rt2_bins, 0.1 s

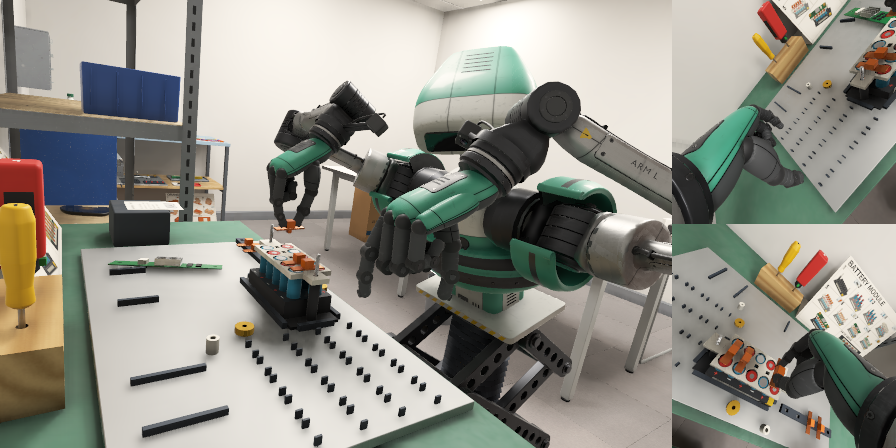R 506 -27 145, -1 -1 -100, 100 1 -1, 3, tips 16 34 124, 16 60 125, 7 45 63, -10 42 56, -22 42 51. L 510 270 147, 0 1 -100, -94 34 0, 53, tips 16 -1 124, 15 -93 125, 6 -43 74, -10 -41 66, -22 -39 59. Base. Camera 821 587 313, -54 -81 -24, -84 52 13

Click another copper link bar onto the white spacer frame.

0 129 133 122 128 128 128 255 128 128 128 128 128 128 128 128 128 128 128 128 128 128 128 128 128 128 128 128 128 113 128 128 128 128 128 128 128 128 128 128 128 128 128 128 128 128 128 128
